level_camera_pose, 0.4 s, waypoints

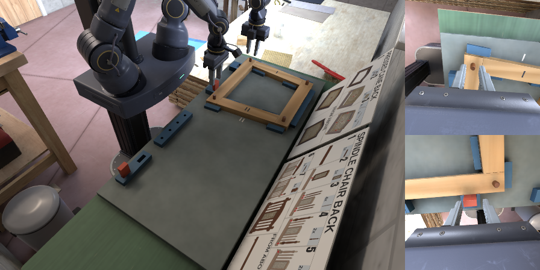R 50 623 869, 0 100 0, -54 0 -84, 42. L 222 627 1080, 0 100 0, 84 0 -55, 26. Base. Camera 719, 0 74 67, 100 0 0
R513656467500600500446500416042 L556657520500600500584500445026 B500500500

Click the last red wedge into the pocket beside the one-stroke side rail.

R500650450499600500446500416042 L564650540500600500584500446026
